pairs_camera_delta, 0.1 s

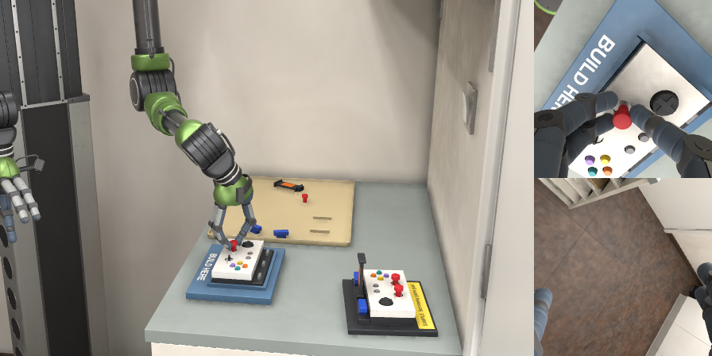R -493 95 1371, 36 92 -16, 52 -34 -78, 126, tips 0 -75 146, 12 74 147, -12 74 147. L -78 139 1549, -4 95 30, 90 -10 43, 10, tips 0 14 146, 12 -13 146, -12 -13 147. Base. Camera 1534, 0 -95 -32

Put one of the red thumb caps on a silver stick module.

R: position x=+0 y=+0 z=+0 index index_x=+0 index_y=+0 index_z=+0 middle middle_x=+0 middle_y=+0 middle_z=+0 | L: position x=+0 y=+0 z=+0 grip=-10 thumb thumb_x=+0 thumb_y=-3 thumb_z=-1 index index_x=+0 index_y=+0 index_z=+0 middle middle_x=+0 middle_y=+5 middle_z=-2
